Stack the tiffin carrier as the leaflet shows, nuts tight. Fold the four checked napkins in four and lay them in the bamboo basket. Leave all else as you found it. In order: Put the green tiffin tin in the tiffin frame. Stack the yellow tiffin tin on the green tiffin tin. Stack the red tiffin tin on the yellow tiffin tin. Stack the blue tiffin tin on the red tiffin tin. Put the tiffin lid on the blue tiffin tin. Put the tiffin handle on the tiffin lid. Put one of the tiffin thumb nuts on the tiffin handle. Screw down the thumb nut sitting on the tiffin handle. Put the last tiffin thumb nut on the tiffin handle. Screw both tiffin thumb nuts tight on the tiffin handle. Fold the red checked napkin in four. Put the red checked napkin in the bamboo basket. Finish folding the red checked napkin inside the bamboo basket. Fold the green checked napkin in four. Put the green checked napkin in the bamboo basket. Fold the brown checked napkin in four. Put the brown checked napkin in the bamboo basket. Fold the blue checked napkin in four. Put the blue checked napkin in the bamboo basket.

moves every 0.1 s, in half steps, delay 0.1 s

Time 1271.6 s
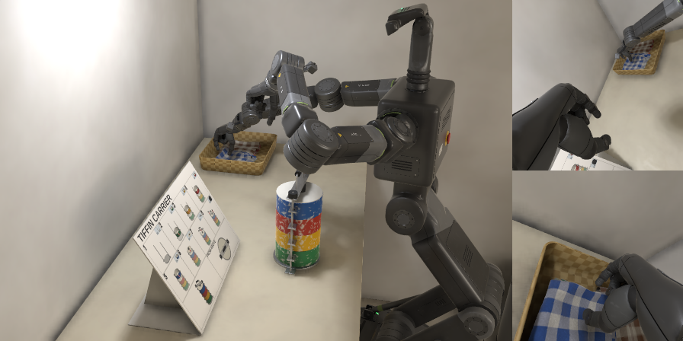C526 R469723752492599510419487557026t515518624i515576625m506544574r490540566l479539559e567656721 L507642627495600507556509418018t515476624i515430625m507456574r490460566l478461560e531622529

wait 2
R504482501497500500500
R504464501497498500500
R507446504494496501500
R513444506493494499500
R520448511493492499500
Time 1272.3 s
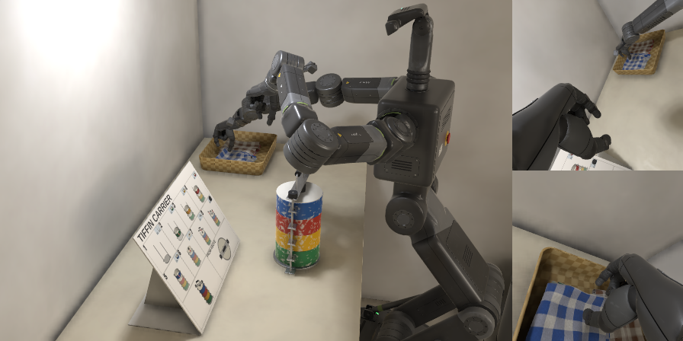C526 R469717752492599508418489556026t515518624i515576625m506544574r490540566l479539559e570650727 L507642627495600507556509418018t515476624i515430625m507456574r490460566l478461560e531622529

R530456514495490496500
R542464521497488495500
R554468529497486495500
R566474536497486495500
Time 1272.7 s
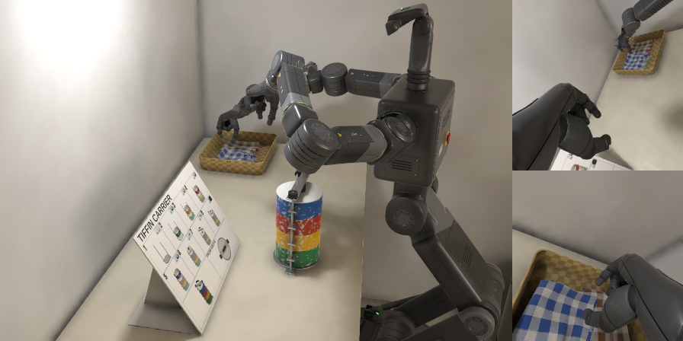C526 R475709755494600504414493550026t515518624i515576625m506544574r490540566l479539559e578643738 L507642627495600507556509418018t515476624i515430625m507456574r490460566l478461560e531622529

R574480540497488495500
R565486535497490497500
R551492526
R528496513498496499500
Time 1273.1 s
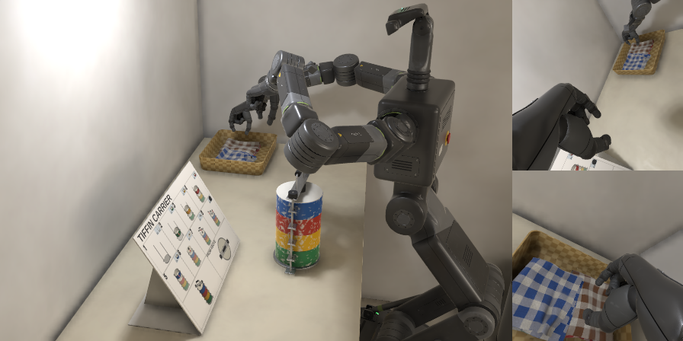C526 R488705762496600502410495543026t515518624i515576625m506544574r490540566l479539559e589640749 L507642627495600507556509418018t515476624i515430625m507456574r490460566l478461560e531622529

R512498505
hold
hold
hold
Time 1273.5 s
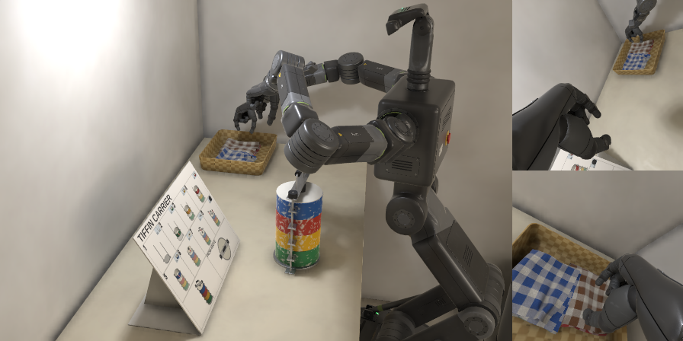C526 R490705763497600502410496542026t515518624i515576625m506544574r490540566l479539559e590640749 L506642627495600507556509418018t515476624i515430625m507456574r490460566l478461560e531622529

R505504488t500506500i500495500
R506512477500500503500t500511500i500489500e502494501
R508526462502502504500t500512500i500489500
R507534457502502504500t500501500i500497500
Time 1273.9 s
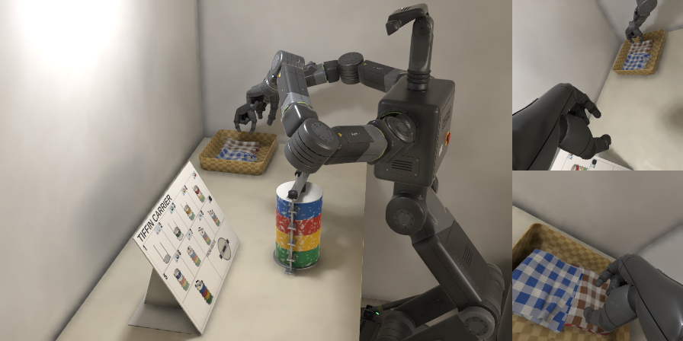C526 R490707760496600502410495543016t515525624i515569625m506544574r490540566l479539559e591639750 L507642627495600507556509418018t515476624i515430625m507456574r490460566l478461560e531622529

R507542454502502504500t500506499i501494499m500500499r500500499
R507544459502502504500t500501500i500498500m500500501r500500501
R505546468502502504500t500503500i500496500r500500501
R504548473t500501500i500499500m500500501r500500501
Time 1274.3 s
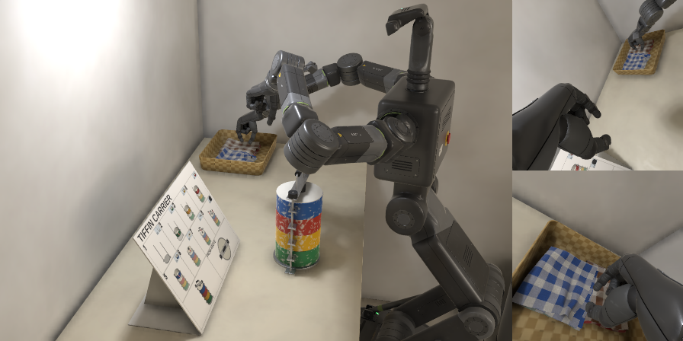C526 R491715752493600504410492544008t515530624i516564625m507544574r490540566l479539559e590642749 L507642627495600507556509418018t515476624i515430625m507456574r490460566l478461560e531622529

R504542480t500510497i501491497m500500498r500500498l500500499e489520491
R501530486t500501500i500499500m499500500r500500499l501500500e489510491
Rt501507498i501493498m500500498r500500498l500500499e494506495
R501504498t501512496i502489496m500500497r500500497l501500498
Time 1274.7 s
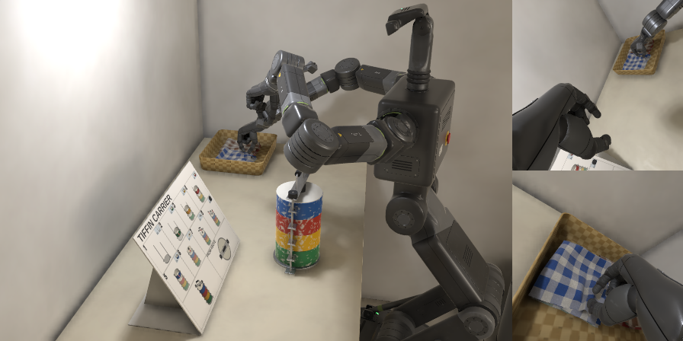C526 R491724748493600504411492544001t515535623i516559624m506543574r490540565l479539559e588645748 L507642627495600507556509418018t515476624i515430625m507456574r490460566l478461560e531622529

Rt500498501i500502501m500500501r500500501l500500501
Rt500502500i500499500m499500500r500501500l500501500
Rt499491503i498508503m500500502r500500502l500500502
R502500501m500500501
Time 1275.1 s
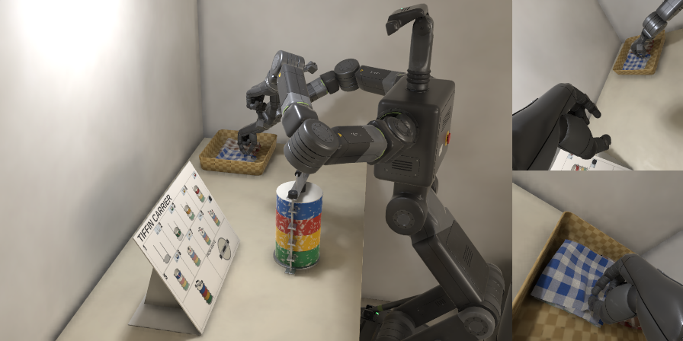C526 R491724748492600504411492544000t516538623i517556624m506543573r490540565l479539559e588645748 L507642627495600507556509418018t515476624i515430625m507456574r490460566l478461560e531622529

R502502501
R503506503
R505508504i500501500
R503510505
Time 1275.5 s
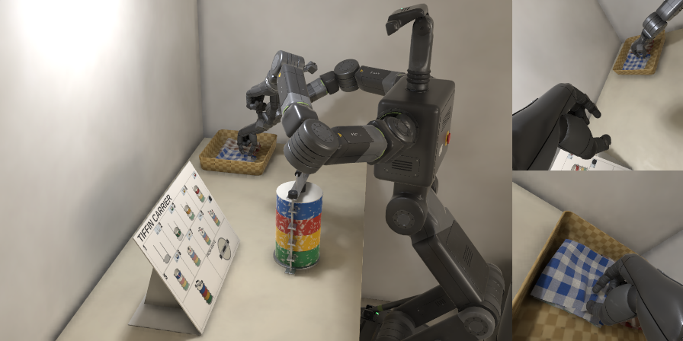C526 R491725749493600504411492544005t515532624i515561625m506543574r490540566l479539560e588646748 L507642627495600507556509418018t515476624i515430625m507456574r490460566l478461560e531622529

R505512507
R505512507
R505510507
R504508508
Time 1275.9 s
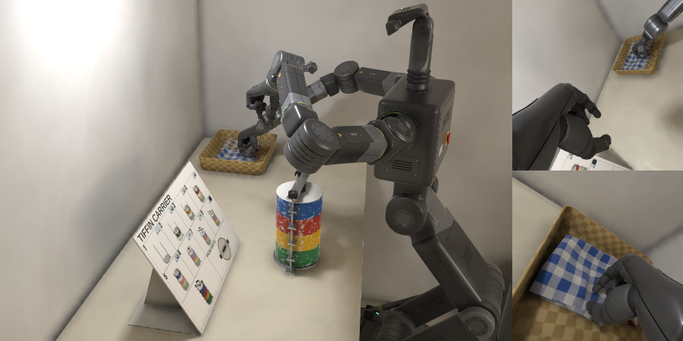C526 R492728750493600504411492544006t515532625i516561625m506544574r490540566l479539560e588648748 L507642627495600507556509418018t515476624i515430625m507456574r490460566l478461560e531622529

R505508509
R507506511
R506504508
hold
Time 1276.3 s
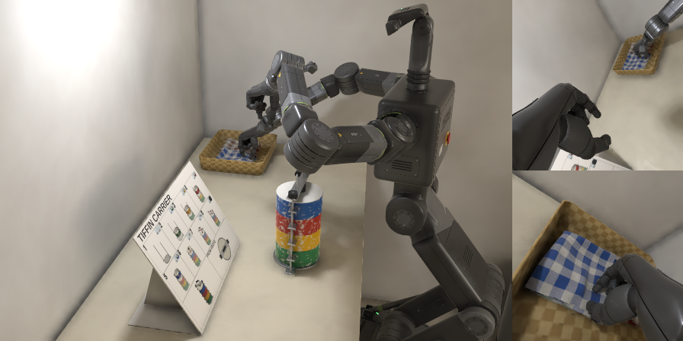C526 R492729751493600504411492544006t515532625i516561625m506544574r490540566l479539560e589649748 L507642627495600507556509418018t515476624i515430625m507456574r490460566l478461560e531622529

R503498503
hold
hold
hold
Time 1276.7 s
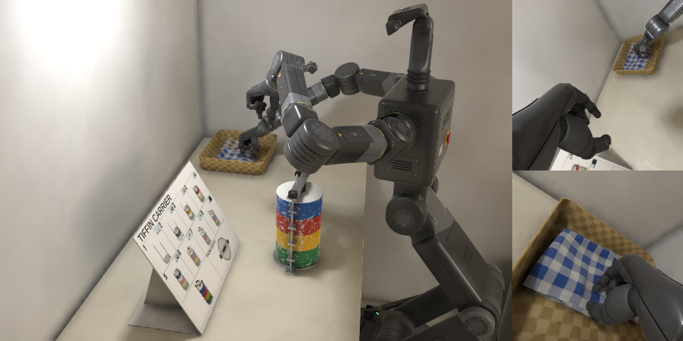C526 R493729752493600504411492544006t515532625i516561625m506544574r490540566l479539560e589649748 L507642627495600507556509418018t515476624i515430625m507456574r490460566l478461560e531622529

R503488500
R503478500
R503464500
R501460498e502474504
R500462500e500476503
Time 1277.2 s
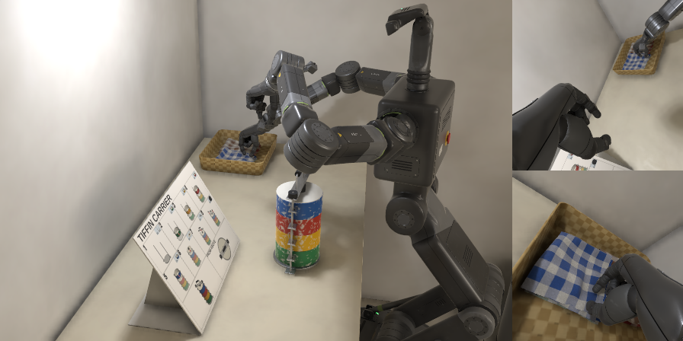C526 R493725752492600504411492544006t515532625i516561625m506544574r490540566l479539560e590646749 L507642627495600507556509418018t515476624i515430625m507456574r490460566l478461560e531622529

R503472500e505482504
R503484500e502488501
Re500496500
hold
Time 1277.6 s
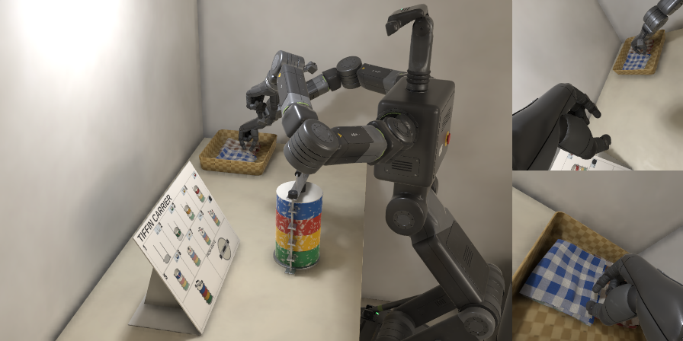C526 R493720752492600504411492544006t515532625i516561625m506544574r490540566l479539560e590643749 L507642627495600507556509418018t515476624i515430625m507456574r490460566l478461560e531622529

hold
hold
R503482503t500495500i499506500
R503466505500498500500t500489500i499512500
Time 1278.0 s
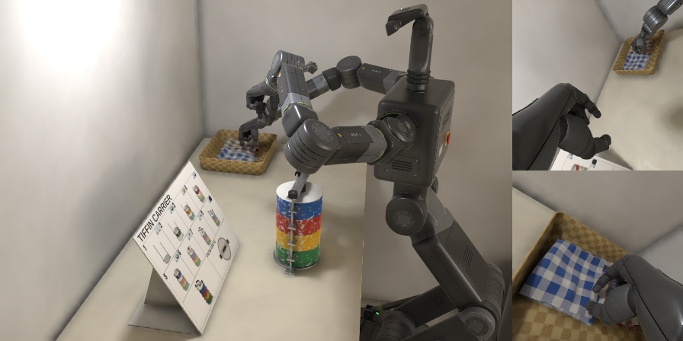C526 R493720752493600504411492544007t515531625i516562625m506544574r490540566l479539560e590643750 L507642627495600507556509418018t515476624i515430625m507456574r490460566l478461560e531622529

R502446510t500484500i499517500
R505438512498498499500t500482500i500518500
R506430515498498499500
R508430519i500507500e515462507
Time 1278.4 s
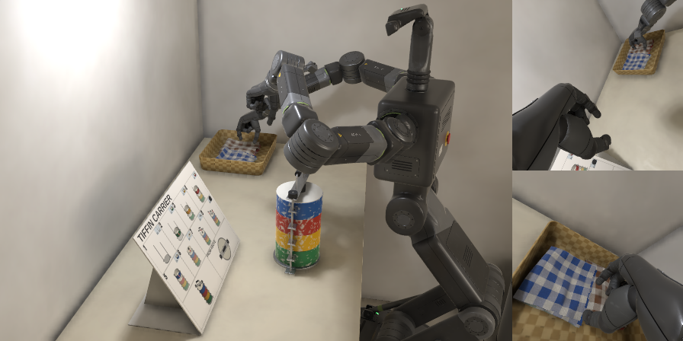C526 R493709754493600503410492543035t515512625i515582625m506543574r490540566l479539560e593638751 L507642627495600507556509418018t515476624i515430625m507456574r490460566l478461560e531622529

R511430522
R514434521
R515448520
R510462513
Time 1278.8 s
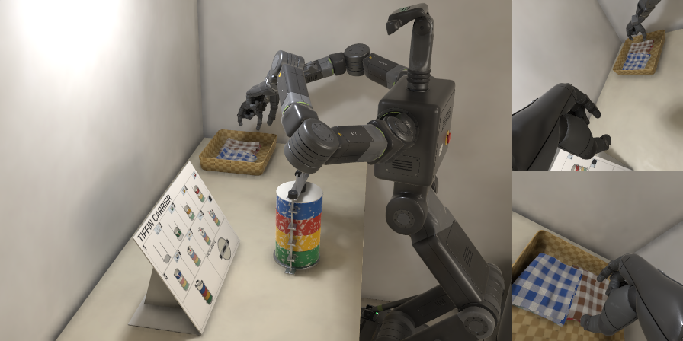C526 R495697758493600503410492543039t515510625i515584625m506543574r490540566l479539560e597632753 L507642627495600507556509418018t515476624i515430625m507456574r490460566l478461560e531622529

R506478508
hold
hold
hold
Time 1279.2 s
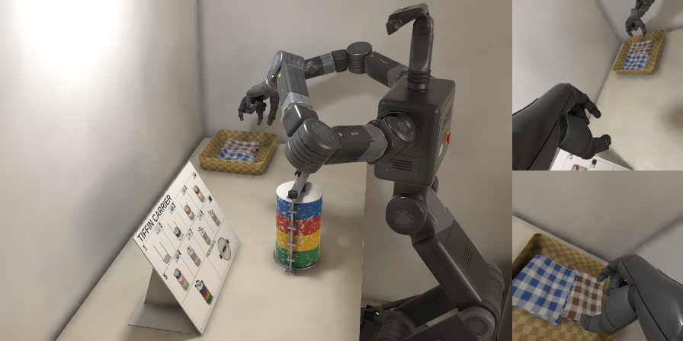C526 R495694759493600503410493543039t515510625i515584625m506543574r490540566l479539560e598631754 L507642627495600507556509418018t515476624i515430625m507456574r490460566l478461560e531622529

hold
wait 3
R504484495t500495500i500505500 Lt500506500i500495500
R502468491t500489500i500510500 Lt500511500i500489500
R503448487t500485500i500515500 Lt500516500i500484500
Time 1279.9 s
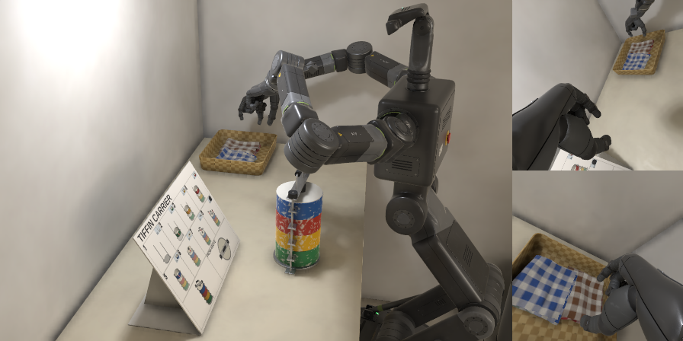C526 R496692758493600503410493543046t515505625i515589625m506543574r490540566l479539560e598629754 L507642627495600507556509418025t515480625i515426626m506456574r490460566l478461560e531622529

R503438484t500483498i500516498e504468495 L503498500t500518500i500483500
R502430481t500488498i500511498e501462493 Lt500519500i500482500
R502432481 Lt500518499i500485499
R501442486 Lt500515498i500485498
